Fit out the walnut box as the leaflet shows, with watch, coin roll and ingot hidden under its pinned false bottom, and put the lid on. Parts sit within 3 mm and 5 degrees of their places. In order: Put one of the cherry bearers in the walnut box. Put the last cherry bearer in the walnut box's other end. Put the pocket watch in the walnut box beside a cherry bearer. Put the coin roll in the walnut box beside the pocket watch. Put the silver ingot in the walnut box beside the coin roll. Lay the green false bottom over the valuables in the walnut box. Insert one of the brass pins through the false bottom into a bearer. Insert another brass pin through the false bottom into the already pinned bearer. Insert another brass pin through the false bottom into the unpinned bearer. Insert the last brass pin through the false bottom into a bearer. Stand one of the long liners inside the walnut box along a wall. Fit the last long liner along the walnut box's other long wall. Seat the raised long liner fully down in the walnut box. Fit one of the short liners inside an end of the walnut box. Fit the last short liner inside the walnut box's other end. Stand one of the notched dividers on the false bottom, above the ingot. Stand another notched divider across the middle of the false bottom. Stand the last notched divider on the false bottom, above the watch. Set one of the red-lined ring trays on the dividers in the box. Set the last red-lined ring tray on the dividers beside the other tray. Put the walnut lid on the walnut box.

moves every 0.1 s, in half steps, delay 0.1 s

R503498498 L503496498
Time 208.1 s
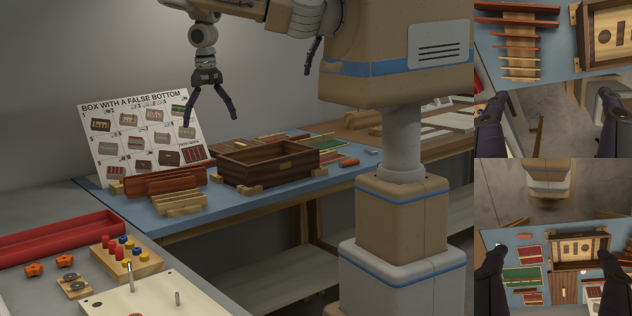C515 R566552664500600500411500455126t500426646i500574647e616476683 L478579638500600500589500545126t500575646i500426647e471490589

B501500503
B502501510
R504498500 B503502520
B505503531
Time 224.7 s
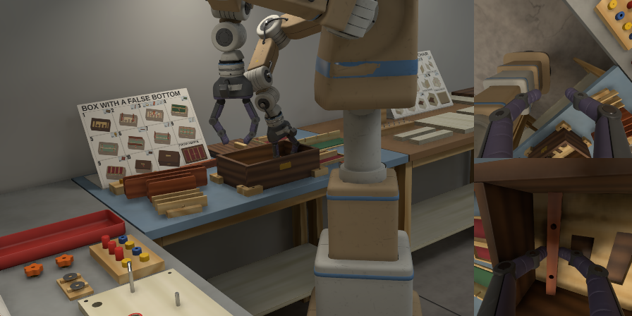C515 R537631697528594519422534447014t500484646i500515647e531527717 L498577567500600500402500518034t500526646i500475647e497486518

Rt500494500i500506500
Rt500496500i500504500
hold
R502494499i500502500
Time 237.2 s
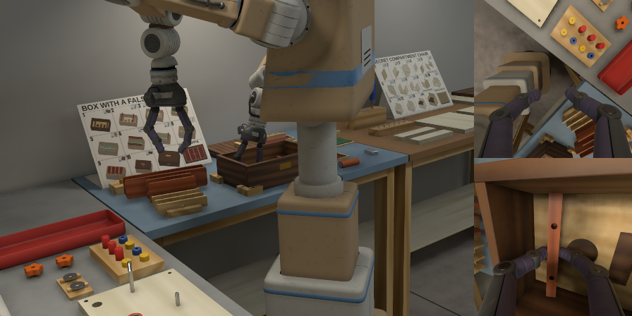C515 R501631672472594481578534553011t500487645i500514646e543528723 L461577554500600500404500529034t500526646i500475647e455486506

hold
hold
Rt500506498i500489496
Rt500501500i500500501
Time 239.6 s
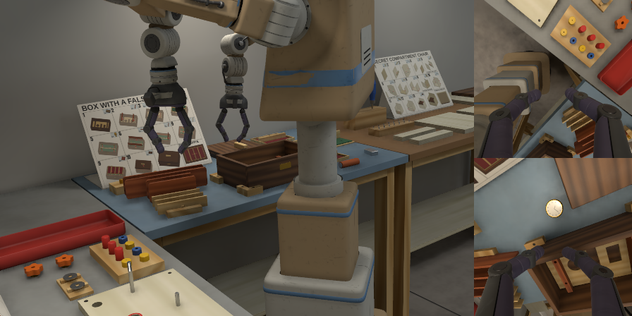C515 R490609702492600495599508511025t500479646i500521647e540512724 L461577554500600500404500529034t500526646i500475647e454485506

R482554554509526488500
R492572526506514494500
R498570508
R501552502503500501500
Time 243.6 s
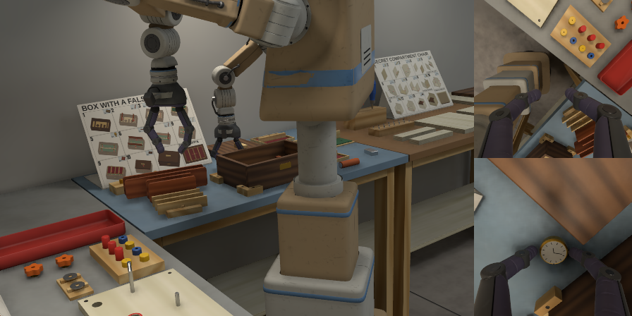C515 R486636712500600500596500472042t500471646i500530647e527529714 L461577554500600500404500529034t500526646i500475647e454485506

Rt500506499i500494499
Rt500501500i500498500
Rt500506498i500490497
Rt500512496i500481494
R502494499t500516495i500476492
R502480499
R503462498
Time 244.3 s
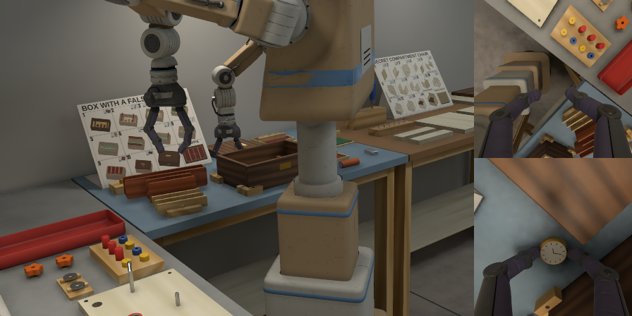C515 R486635713500600500596500472036t500474646i500527646e527528715 L461577554500600500404500529034t500526646i500475647e454485506

R504436495
R504410495e509444520
R514400480502502499500
R527408459502506499500
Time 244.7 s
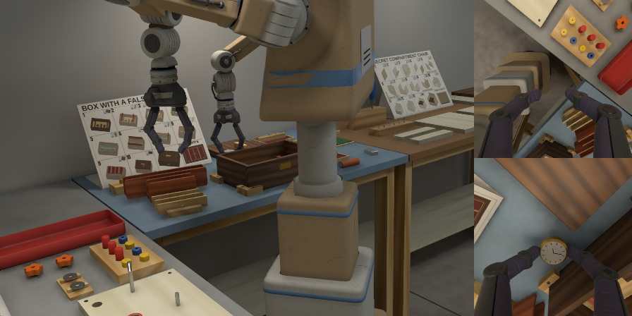C515 R487618711499600500596501471036t500474646i500526646e531517720 L461577554500600500404500529034t500526646i500475647e455486506

R543440434499510498500
R556474417499512498500
R559490409499512498500
R561496405499512498500
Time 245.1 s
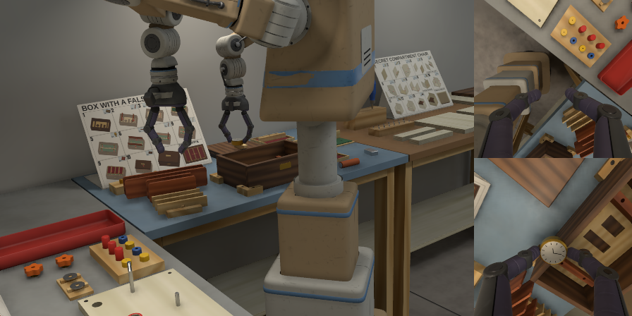C515 R498610694499600501593501463036t500474646i500526646e535515722 L461577554500600500404500529034t500526646i500475647e454486506

R557512410499512498500
R552532422499510498500
R535562448499506498500e475544480
R517580477497504499500e485550478
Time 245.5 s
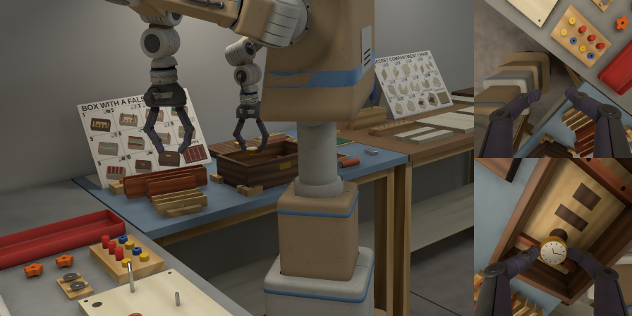C515 R508618678500600501590501457036t500474646i500526646e530522718 L461577554500600500404500529034t500526646i500475647e454485506

R507570492
R503544498
R503520501
R503504501
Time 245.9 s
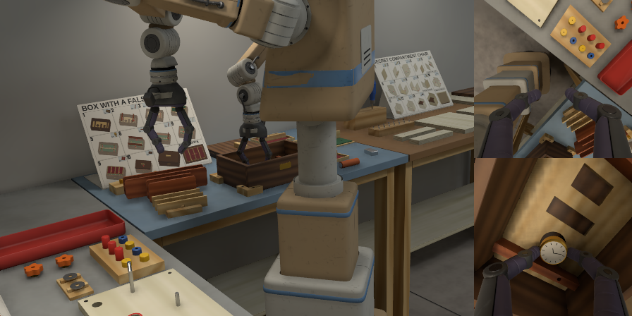C515 R508629677500600500590500456036t500474646i500526646e530529716 L461577554500600500404500529034t500526646i500475647e454485506

hold
hold
R499504498
R499508498
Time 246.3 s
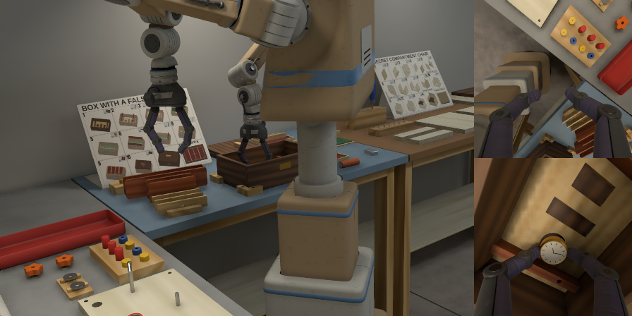C515 R508630677500600500590500456036t500474646i500526646e530529717 L461577554500600500404500529034t500526646i500475647e454485506

R500508500
R502506499
R502506499
R502504499
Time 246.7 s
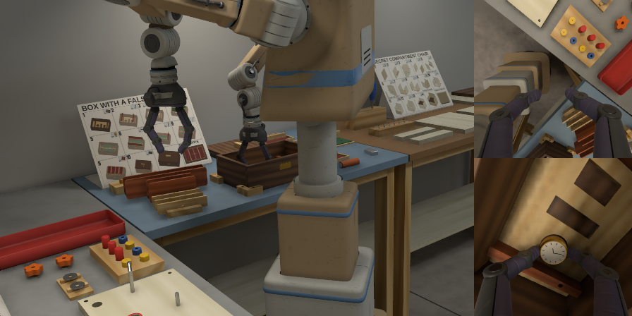C515 R508632677500600500590500456036t500474646i500526646e530530716 L461577554500600500404500529034t500526646i500475647e454485506

hold
R502498499
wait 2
Rt500508498i500488497
Rt500501500i500499500
Rt500498500i500502500
Rt500496500i500504500
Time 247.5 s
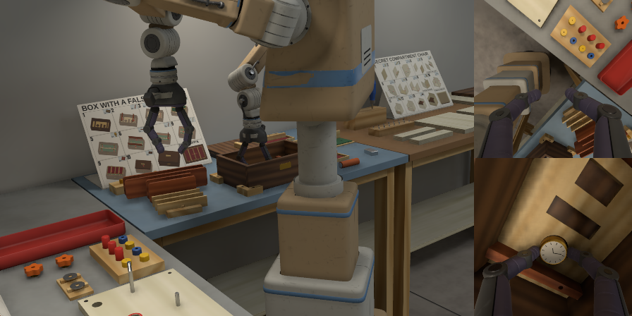C515 R508633678500600500590500456038t500473646i500527646e530531716 L461577554500600500404500529034t500526646i500475647e454485506

Rt500494500i500506500
Rt500495500i500506500
Rt500497500i500506500
hold
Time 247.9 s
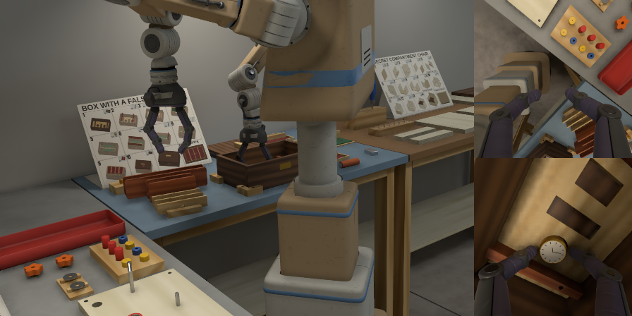C515 R508633678500600500590500456049t500467646i500532646e530531716 L461577554500600500404500529034t500526646i500475647e454485506

R502492499
R502482499i500502501
R502464499i500499500
R503440501i500498500
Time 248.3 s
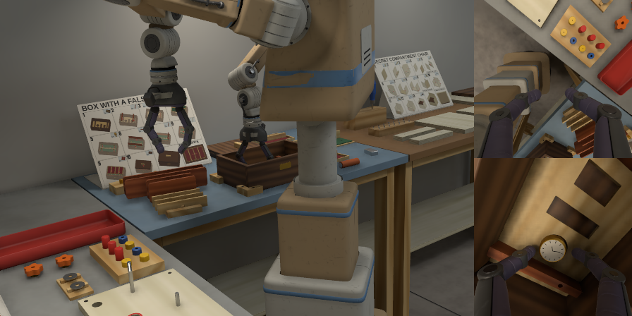C515 R508630678500600500590500456053t500466646i500536647e530528717 L461577554500600500404500529034t500526646i500475647e454485506

R511426512502502499500i500497500
R528422533502506499500
R544438553500512500500
R559464575500516500500
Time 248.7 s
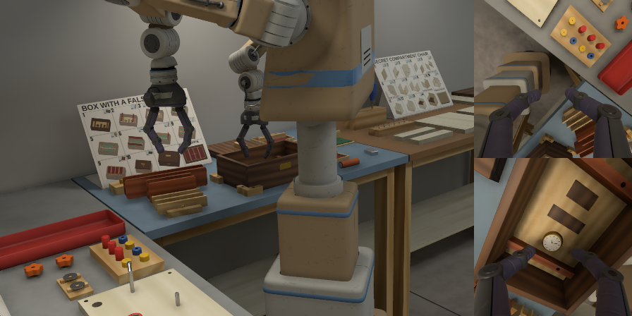C515 R511617681499600500589501454050t500466646i500533647e535521721 L461577554500600500404500529034t500526646i500475647e454485506

R569488580499518498500
R576494576499520498500
R582496566502520499500
R588496558502520499500
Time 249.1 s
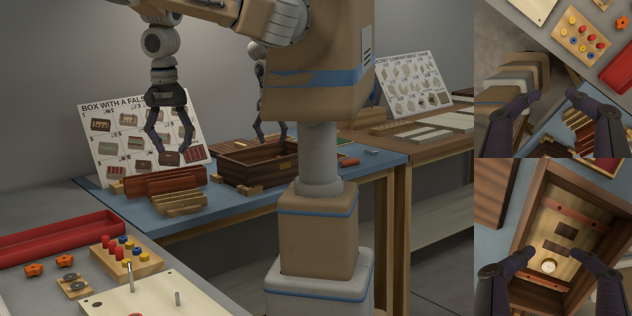C515 R527612699499600500581500441050t500466646i500533647e567515729 L461577554500600500404500529034t500526646i500475647e454486506

R596496547502522499500
R600494535500522500500
R604494521500522500500
R603496508502522499500e609484456
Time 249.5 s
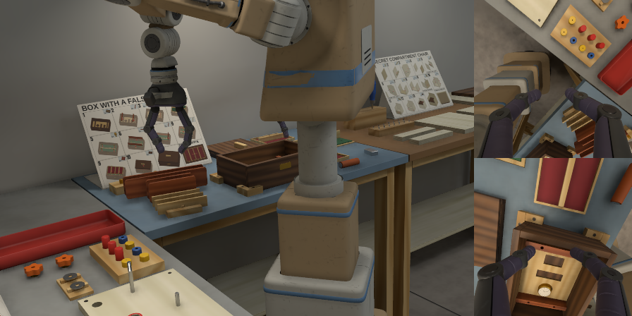C515 R548612709499600500570500429050t500466646i500533647e593511724 L461577554500600500404500529034t500526646i500475647e454486506

R606496497502520499500e607484446
R606496483500520500500e603482434
R603498476500518500500e594478426
R600504470500518500500e583480420
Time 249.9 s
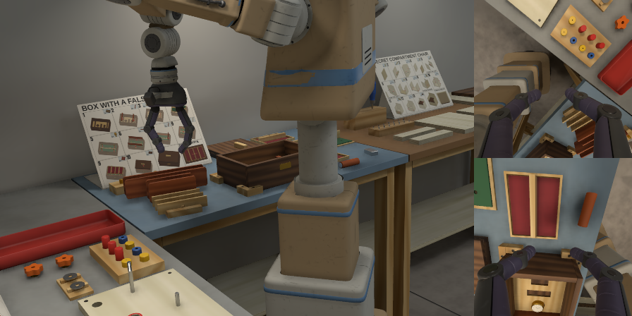C515 R571612708500600500558500419050t500466646i500533647e616507709 L461577554500600500404500529034t500526646i500475647e454486506

R587524471500516500500e561492433
R562556479500510500500e535524460
R534566487500506500500e513542483
R513552495e502536499
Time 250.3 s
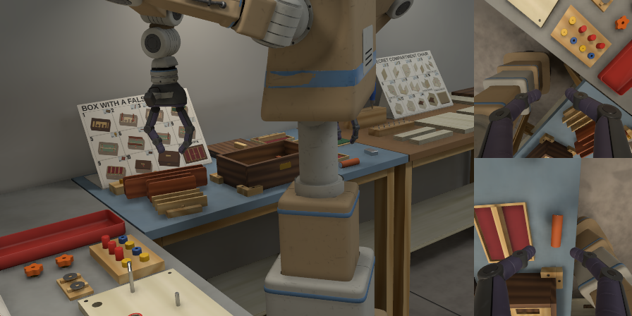C515 R587620703500600500550500413050t500466646i500533647e625510699 L461577554500600500404500529034t500526646i500475647e454486506

R503530498e498522504
Re497510502
hold
hold
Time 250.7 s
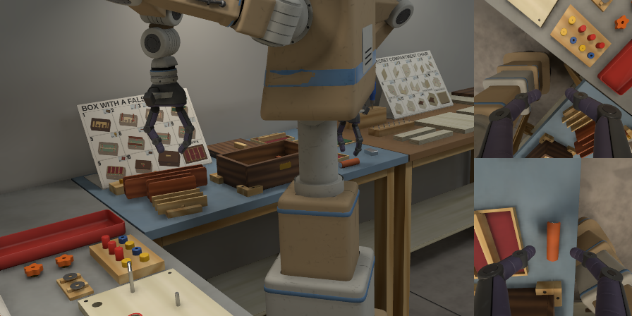C515 R588626702500600500549500413050t500466646i500533647e625513699 L461577555500600500404500529034t500526646i500475647e454486506

hold
R502510499t500505500i500495500e510522485
R502524499502500499500e525562451
R502530499t500505500i500495500e525582435
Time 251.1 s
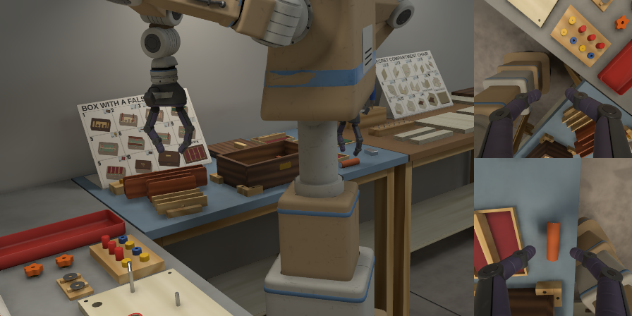C515 R588628703500600500549500413045t500469646i500530647e627520694 L461577554500600500404500529034t500526646i500475647e454486506

R502532496500500500500t500501500i500498500e515576441
R501528497t500505499i500492498e504558459
R498520497t500503500i500498500e499544470
R501510497t500506499i500492499e499524482
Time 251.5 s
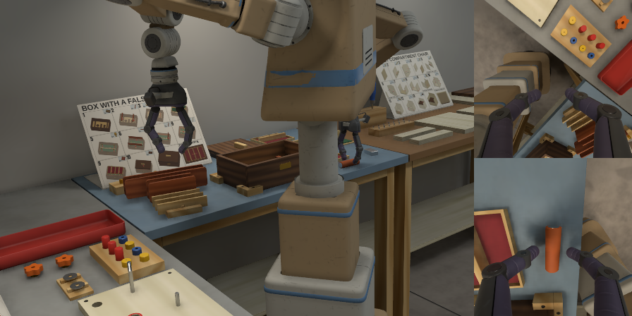C515 R588635702500600500549500413034t500474646i500524646e629533684 L461577554500600500404500529034t500526646i500475647e454486506

Rt500500501i500500501e499508494
R501498497i500502501
R501498497
Rt500499500i500502500
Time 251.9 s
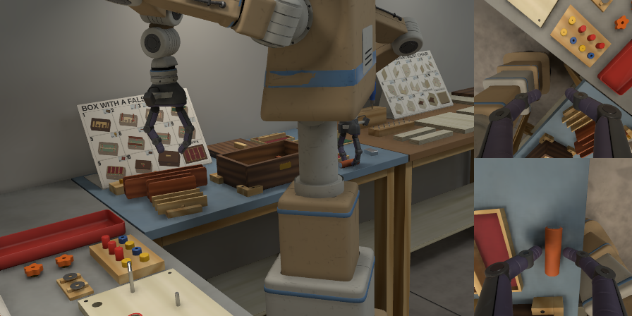C515 R588636702500600500549500413032t500475646i500524647e629534683 L461577554500600500404500529034t500526646i500475647e454486506

hold
Rt500506500i500495500
hold
Rt500506500i500495500
Rt500506500i500495500
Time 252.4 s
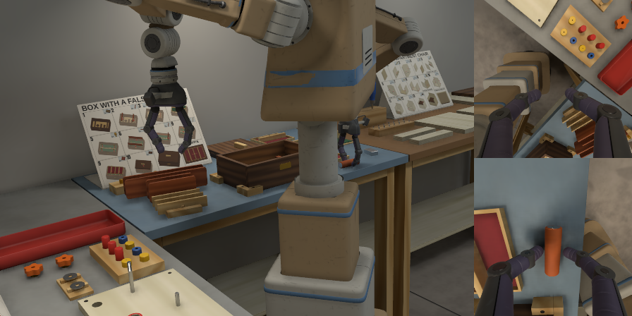C515 R588636702500600500549500413024t500480646i500521647e629534683 L461577554500600500404500529034t500526646i500475647e454486506

Rt500506500i500495500
Rt500500499i500495500
Rt500508497i500489496
Rt500516493i500480491
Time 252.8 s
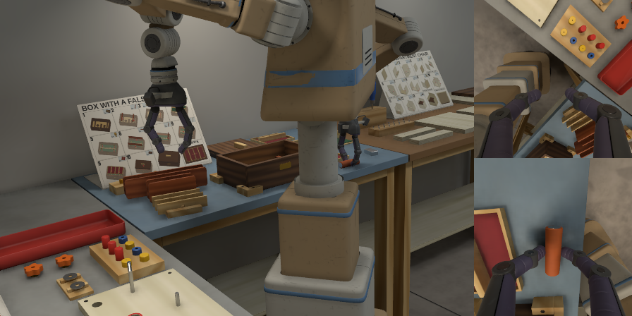C515 R588636702500600500549500413019t500482646i500517647e629534683 L461577554500600500404500529034t500526646i500475647e454486506

Rt500522490i500472486
hold
R502490499i500472486
R502476499e502470520
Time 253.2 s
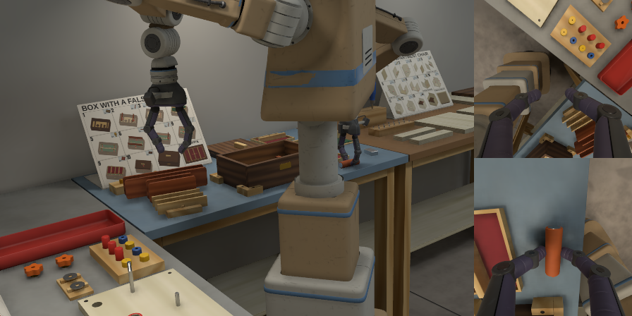C515 R588636702500600500549500413017t500484646i500517647e629534683 L461577554500600500404500529034t500526646i500475647e454486506

R502452499e501438538
R501424497e500416541
R487408498500492500500e491406549
R468406500500480500500e479416556
